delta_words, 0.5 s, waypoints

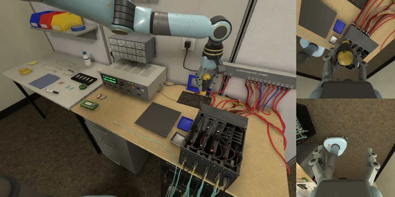R -121 363 -364, -5 100 3, -51 0 -86, 104. L 222 374 499, 1 100 0, 100 -1 -5, 32. Camera 1419, -4 65 76, 100 6 0

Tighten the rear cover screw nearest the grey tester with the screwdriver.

R right 1 away 1 tipaway 0 L left 1 down 5 away 5 cw 65 close 32
